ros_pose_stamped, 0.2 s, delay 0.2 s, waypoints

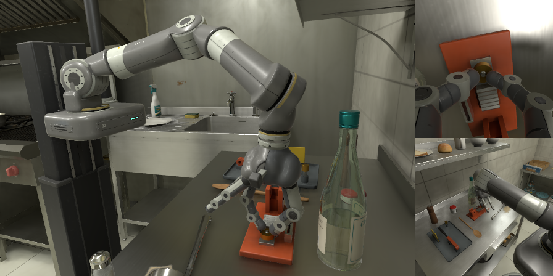R 713 -74 59, -7 0 -100, -100 1 7, 8, tips 0 -18 176, 30 125 157, 0 13 177, -30 125 157. Camera 902 -577 389, -53 81 -25, 84 54 -5
pose: {position: {x: 0.7128, y: -0.0737, z: 0.0588}, orientation: {x: 0.703, y: -0.711, z: -0.023, w: 0.025}}
gripper: {position: 0.0080}
thumb: {thumb_x: 0.0000, thumb_y: -0.0180, thumb_z: 0.1758}
index: {index_x: 0.0303, index_y: 0.1245, index_z: 0.1571}
middle: {middle_x: 0.0000, middle_y: 0.0132, middle_z: 0.1775}
ring: {ring_x: -0.0303, ring_y: 0.1247, ring_z: 0.1568}

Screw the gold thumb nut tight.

pose: {position: {x: 0.7127, y: -0.0731, z: 0.0612}, orientation: {x: 0.700, y: -0.713, z: -0.024, w: 0.024}}
gripper: {position: 0.0436}
thumb: {thumb_x: 0.0000, thumb_y: -0.0325, thumb_z: 0.1755}
index: {index_x: 0.0303, index_y: 0.1248, index_z: 0.1569}
middle: {middle_x: 0.0000, middle_y: 0.0318, middle_z: 0.1780}
ring: {ring_x: -0.0303, ring_y: 0.1240, ring_z: 0.1573}
